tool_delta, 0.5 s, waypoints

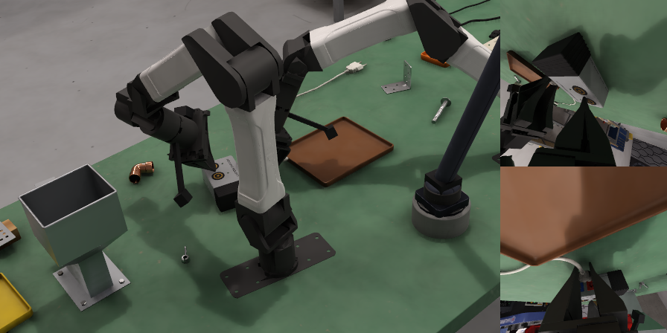R -48 814 1093, -45 87 -17, 31 -2 -95, 19. L -160 775 1061, 44 72 53, -89 30 34, 0. Camera 828, -6 59 80, 99 11 0

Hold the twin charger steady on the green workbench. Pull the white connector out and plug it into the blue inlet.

R500500500501497498490 L500499500501500500500
